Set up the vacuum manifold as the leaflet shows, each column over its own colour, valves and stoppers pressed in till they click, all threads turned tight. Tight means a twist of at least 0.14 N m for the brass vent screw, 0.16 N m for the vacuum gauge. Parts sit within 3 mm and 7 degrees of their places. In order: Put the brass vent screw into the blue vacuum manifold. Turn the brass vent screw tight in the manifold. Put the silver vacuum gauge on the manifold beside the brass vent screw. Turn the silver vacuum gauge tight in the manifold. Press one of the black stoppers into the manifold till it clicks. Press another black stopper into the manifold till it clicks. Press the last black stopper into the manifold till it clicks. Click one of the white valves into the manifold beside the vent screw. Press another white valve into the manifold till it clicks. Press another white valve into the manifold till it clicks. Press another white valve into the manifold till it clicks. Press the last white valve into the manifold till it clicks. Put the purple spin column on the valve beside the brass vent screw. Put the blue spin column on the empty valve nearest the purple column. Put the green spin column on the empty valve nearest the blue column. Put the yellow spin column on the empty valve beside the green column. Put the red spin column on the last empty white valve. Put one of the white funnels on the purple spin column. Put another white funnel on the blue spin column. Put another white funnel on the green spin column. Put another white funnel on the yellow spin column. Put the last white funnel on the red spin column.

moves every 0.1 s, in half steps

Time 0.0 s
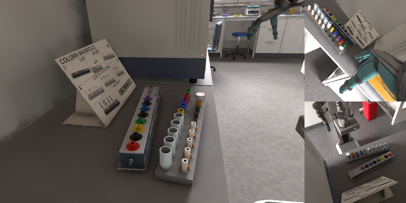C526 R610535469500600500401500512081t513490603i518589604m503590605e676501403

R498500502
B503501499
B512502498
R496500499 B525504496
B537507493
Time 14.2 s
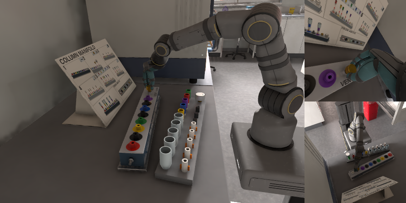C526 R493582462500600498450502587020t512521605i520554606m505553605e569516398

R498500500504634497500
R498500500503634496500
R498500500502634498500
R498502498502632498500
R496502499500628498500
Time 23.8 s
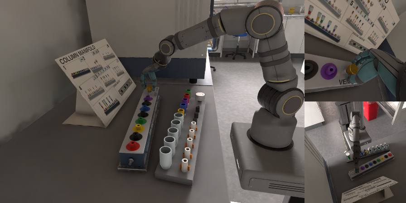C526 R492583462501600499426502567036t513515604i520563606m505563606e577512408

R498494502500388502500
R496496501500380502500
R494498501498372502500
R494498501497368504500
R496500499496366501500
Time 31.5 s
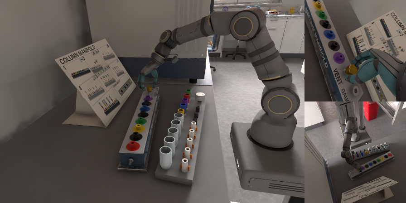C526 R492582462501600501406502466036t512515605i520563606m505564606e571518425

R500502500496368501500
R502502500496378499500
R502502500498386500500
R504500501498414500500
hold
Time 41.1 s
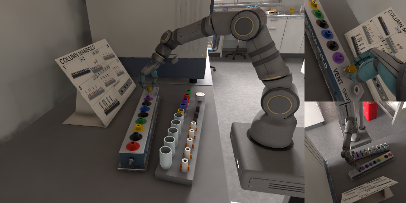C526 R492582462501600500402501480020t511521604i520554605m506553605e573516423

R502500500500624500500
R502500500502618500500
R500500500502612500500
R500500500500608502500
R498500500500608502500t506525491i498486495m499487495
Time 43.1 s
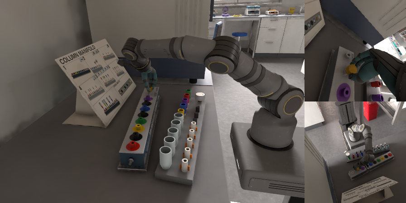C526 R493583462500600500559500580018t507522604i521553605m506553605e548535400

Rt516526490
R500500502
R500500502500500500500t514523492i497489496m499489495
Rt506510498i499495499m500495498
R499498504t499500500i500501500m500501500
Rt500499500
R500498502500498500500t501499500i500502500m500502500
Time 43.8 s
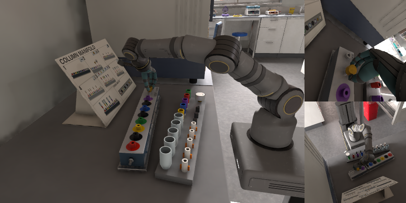C526 R493582462500600500558500581022t506520604i521555605m505555605e548534400

R500498502500468500500t501499500i500502500m500502500
R499498504500430500500t502497500i500504500m500505500
R499498504500398500500t504494500i500507500m500508500
R500500502500386500500t506495500i499506500
R498502500500382500500t505497500m500504500
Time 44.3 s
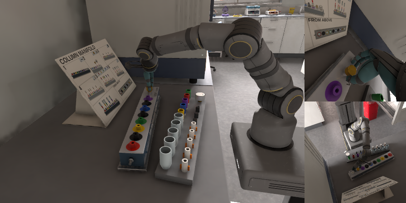C526 R493582463500600500502500600036t511514604i520562605m506563605e559523396

R498502500500380500500t503500500
R498500500500380500500t501501500
R498500500498382502500
R498498500500386502500t500501500
R498496502500392502500
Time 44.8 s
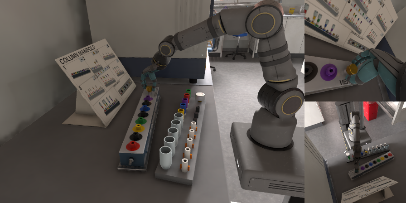C526 R492583462501600499430501571036t512515604i520563605m506563605e576512407

R497494504502394502500
R496496503500392502500
R496496501500386502500
R494498499498382502500
R496498499498398502500
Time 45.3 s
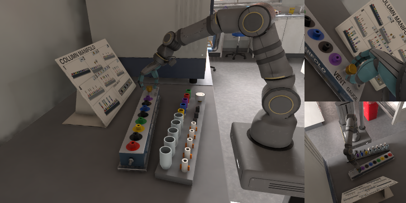C526 R492582462501600501401501488035t513515604i520563605m506563605e577513419

R498498502496436501500
R500500500498472502500
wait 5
R498500500
hold
hold
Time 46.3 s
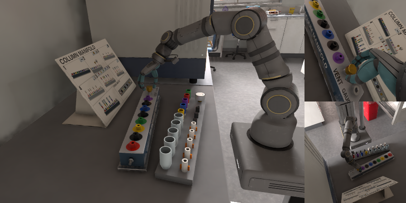C526 R492582462500600500405500469035t513515604i520563605m506563605e574516424

hold
R500500502t500502500i500498500m500497500
Rt500505500i500495500m500495500
Rm500495500
Ri500495500m500495500
Rt500499500i500495500m500495500
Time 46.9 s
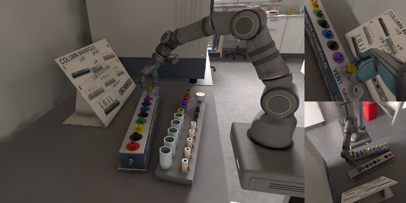C526 R492583462500600500405500469026t513519604i520557605m506557605e573516424

Ri500495500m500495500
Ri500495500m500495500
R500500500500502500500i500501500m500494500
R502500500500518500500t500501500i500499499m500499499
R502500502500536500500t501511498i499494498m499495497
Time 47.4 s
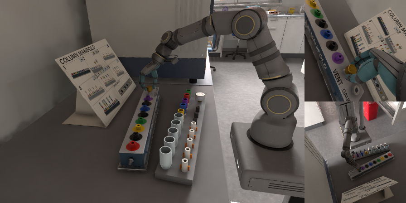C526 R492583462500600500403500474024t512517604i520555605m506553606e574516423

R502500502500550500500t502521495i498489497m499491495
R502498502500556500500t503527492i498487496m499487494
R500498502500556500500t503522493i498488496m500490495
R500498502500556500500t506523493i498488496m500489495
R500498502500556500500t508524492i498487496m500488495
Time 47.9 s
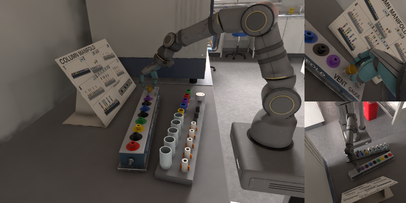C526 R492583462500600500401500515019t507521604i521553605m506552605e578513417

R500498502500556500500t510524492
R502498502500546502500t512524492
R500498500500532502500
R500498498500524500500
R498498498500520498500t513523492i496487495
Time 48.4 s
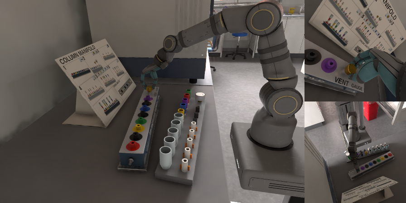C526 R492583463499600500409499540017t507522603i522553605m506551605e579511413

R498498498500518498500
R498498498500520500500
R499498496498532500500t515523491i497486494
R499498496498542500500
R497498494500540500500
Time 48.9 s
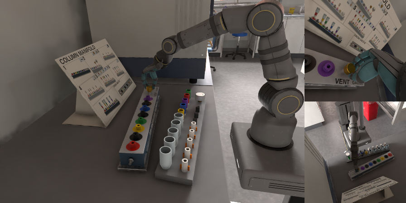C526 R493583464500600500421500561014t508523603i520553605m506547603e579511410

R495498491500532500500m499494497
R495498491500524500500
R493498491500520500500t515522492i497485494m499496498
R493498491500518498500
R493498491500518498500
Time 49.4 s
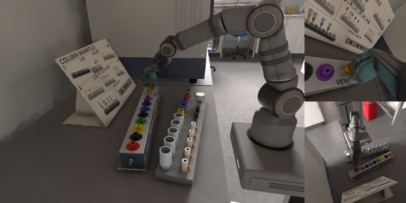C526 R493583464500600501432499574011t508525603i519552605m505545602e577512408

R491498491498518500500t517521492m500499500
R489498490498518500500
R489498490500518500500
R489498488500520500500e485506480
R489498488500518500500t516519492i499486495m500497498
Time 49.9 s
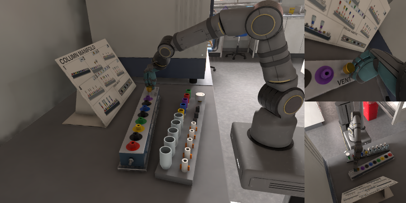C526 R494583464500600501444499583009t508527603i518552605m505544602e575513405

R489498488498520500500
R487498488498530500500
R487498488500544500500t517519492i498485494m500499499
R487498488500552500500t507517494i499489496
R487498488500556500500t508521492i498484495m500494499
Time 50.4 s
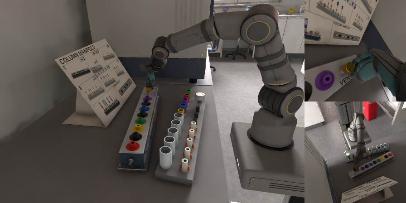C526 R494583464500600500469500595003t507531601i520552605m505542600e570515401

R489496490500556500500
R491496491500554500500t509518493i497483495
R491498491500538500500t509519493i497483495m499493498
Rt510519493i497483494m498493497
Rt509518493i497483494m498491496
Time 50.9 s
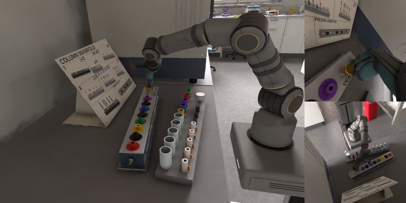C526 R494582464500600501498499600000t506535601i521549606m504542603e563520397

Rt509519492i496482493m498489495
hold
R489502490498502500500
R487502488498516500500
R487502488498534500500
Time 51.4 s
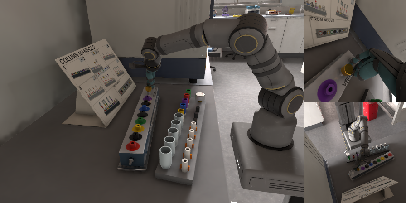C526 R494582464500600501503499600000t506535601i525547606m505542604e562521397

R487502488498548500500
R487502488498554500500t510519492i492484494m499488493
R487502488498554500500
R487502488498554500500
R489502488498554500500t511518492m498486492
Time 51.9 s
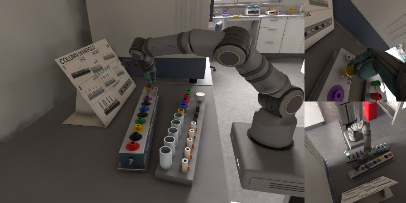C526 R494582463500600501541499591000t503538600i525545606m506543605e553529398

R489502490498556500500
R491502491498556500500i491485494m497484492
R491502491498556502500
R493502491498556502500t512514494i491485493m497482490
R493502491498552500500i491485493
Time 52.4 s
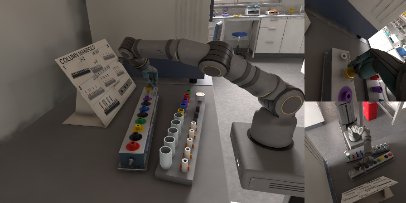C526 R494582463500600502578499563000t502544598i524542606m507545607e545539405

R493502491496536499500
R493502489496518499500m496481490
hold
hold
R491504491
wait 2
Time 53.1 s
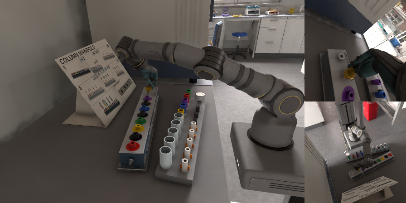C526 R494582463500600501585499553000t503545598i523541605m507545608e542544411

R498500500500500500500
hold
Rt512512495i492487494m496480489
Rt512513495i493488494m496481489
hold
R500500500500500500500
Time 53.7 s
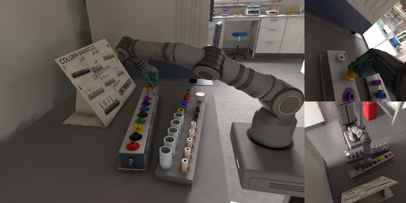C526 R494582464500600503585499552000t502545599i521539605m507544608e542543411

Rt512514494i494488494
R498500498t512513493
Rt512513492i495489494
Rm496482490
Rm497482490
R496500487496498499500t511505496i498495497m498489494
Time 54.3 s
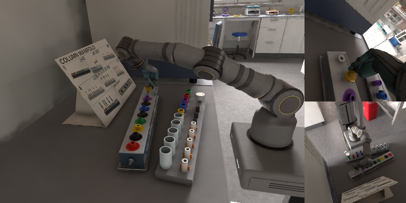C526 R494582465500600504586498552000t503546598i519537604m507544608e542543411

R490502483492496499500t509487502i502510501m499505499
R490504481t506472504i502520502m500517500
R490502485494494501500t505467505i501521501m498519500
R489500490496462501500t505461507i500519500m498515499
R487502492498418500500t505459508i499510500
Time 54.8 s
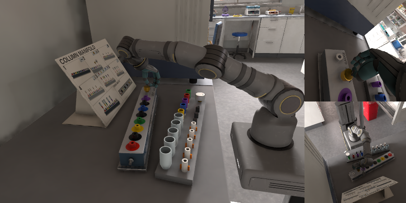C526 R494582464500600501583500556010t511538595i521559606m507562608e543542410

R489504490498384500500t505458507i499504500m499502499
R487506488498368498500t506458505m500500499
R486508484498362498500t505456503
R485510480498362498500t503455501
R488510486500364498500t505466497
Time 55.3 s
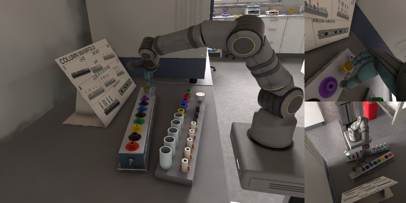C526 R492582462500600500495500600058t518493602i520563606m506564606e561521397

R498504498500366498500t497509502m499499499
R500500500500372500500t495524503
R498498500500382500500t496526503
R498496500500390502500t498515500
R498498500500394502500
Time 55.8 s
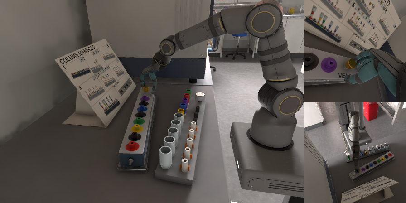C526 R492583463501600500418501557039t513514605i519567606m505563605e577512409

R498496498500392502500i501496499
R497498496500384500500i501493499
R497498494498376500500i501491499
R499498492498368502500i501489499m501500500
R501498492496364501500i500488499
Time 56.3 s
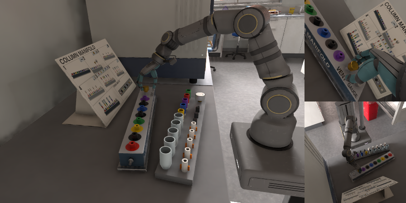C526 R491583462501600501404501473039t513515605i521567605m504566606e575515422

R505498493498364502500i499489499
R506500497498366500500i499492499
R504502499498372500500m501495499
R504502501498380498500i500503501
R504502501498402498500i500506501
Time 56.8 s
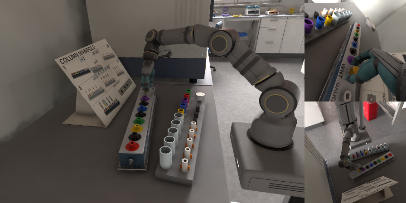C526 R492582462499600501467500405033t513515605i520558605m506562605e561532438

R504502501498440498500m499500500
Rm499501500
hold
hold
hold
Rt500506500i500495500m500495500
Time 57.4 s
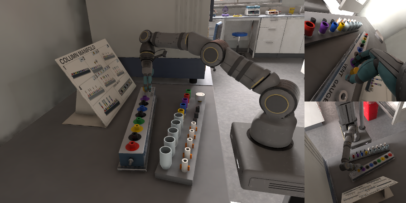C526 R492583462500600500485500401035t513515605i520563605m505563605e555543441

hold
Ri500495500
Rt500505500i500495500m500495500
Rt500504500i500495500m500500501
R500498500t500504500i500495500m500501500
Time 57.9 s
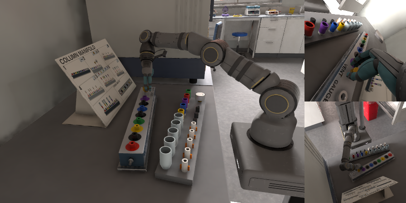C526 R492583461500600500485500401021t513523605i520554605m505558606e555543441

Rt500504500i500495500
R500500500500502500500t500505500i500495500
R500500500500518500500t499505500i500495500
R500500500500538500500t499505500i500494500
R500498500500552500500t500505500i500494500
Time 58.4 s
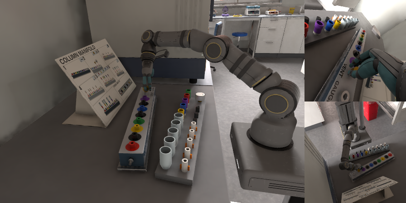C526 R492583462500600500476500403013t513529605i520548606m505560605e557539440

R500498500500556500500t500500499i500494500
R498498502502558500500t500505498i499498499m500497499
R498498502502558502500t501511496i498496497m500493498e533446466
R499498504502558502500t501513495i498496496m499491497
R499498506500558502500t501513495i499496496m499489496
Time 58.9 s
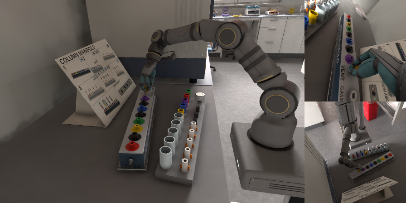C526 R492583461500600500438500422004t514534603i519542604m507561606e565526434

R497498508500558500500t501514494i499495497
R497498510500556500500t502515493i499493497m498487496
R499500504500494500500t502516492i498492496m497486495
hold
R499502508i497492496
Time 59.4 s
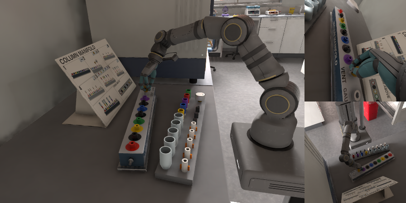C526 R492583460500600499427500432000t514540601i519544604m506560605e568522431

Ri498491496
Rt502512494
R499500510500502500500t502514492i498489495m499486495
R496498516502514500500
R495498522502528500500t502514493
R495498522504526501500
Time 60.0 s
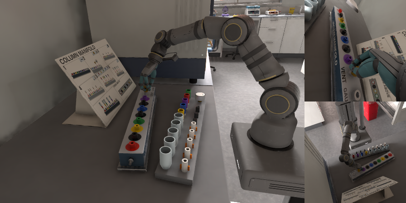C526 R492583460500600499425500434000t514541600i520544604m506560605e568522430

hold
R497498522
hold
hold
R497502504500500500500
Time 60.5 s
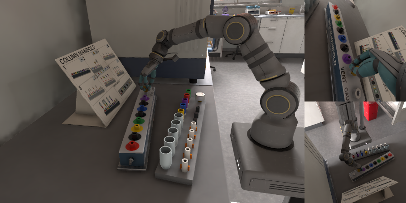C526 R492582461500600500420500440000t514541601i520544604m507561606e569521430

hold
Rt502514492
hold
hold
hold
R500500502500500500500
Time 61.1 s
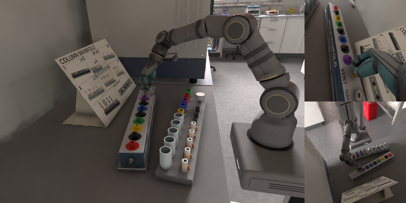C526 R492583460500600499420500440000t513542600i520544604m506557605e569520429

Rt502512493i498490496
R499500504
Rm499490496
hold
R501498508t502506496i498495498
R500498518502502500500t501497500i500501500m499495498
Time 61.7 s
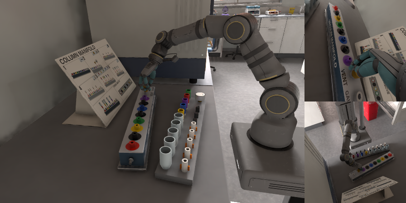C526 R492583459500600499420500440000t512548597i520539603m506555604e569520429

R499496526504506501500t500480505i502513503m500502500
R500496528t499468506i503522503m500508501
Rt498465507i502521503m500507501
R500500518t497467504i501515501m499504500
Rt499487501i499507500
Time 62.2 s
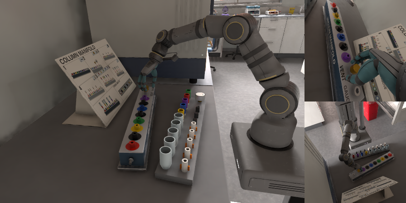C526 R492582462500600500418500442040t512512603i522562606m506568606e569521430

Rt500498500m498496499
Rt500504501i498501500m498495499
Rt501504501i499500500m499494499
R499500504t501501501i499495499m500497499
R491500505t501501500i499500499m500495499
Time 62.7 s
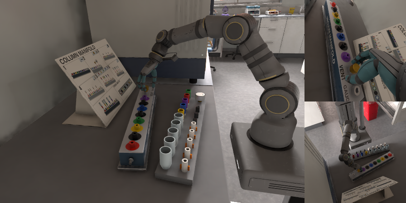C526 R491583462500600500418500442039t512514604i520562606m505568606e569521430

R483500506
R477498505m500494499
R479498505
R485500504m500499500
Rm500501500
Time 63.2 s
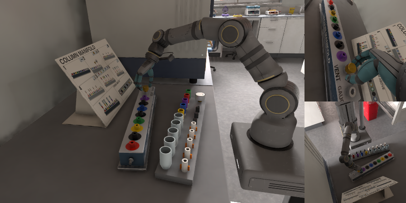C526 R488582463500600500418501442036t512515604i520564605m505562605e566523431

Rm500502501
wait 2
R499498496t500504501i500495500m500495500
R499498494
Rt500504500i500495500m500495500
Rt500505500i500495500m500495500
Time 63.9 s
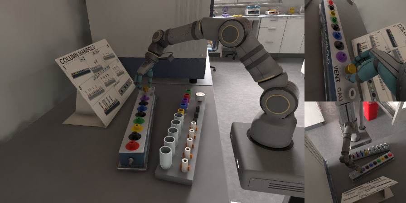C526 R487582463500600501419500442030t513518605i520560605m505560605e566523431

R500500498t500501500i500495500m500495500
Ri500495500m500495500
Ri500495500m500495500
R500500500500502500500i501500500m500495500
R500500502500514502500i500501500m500494500
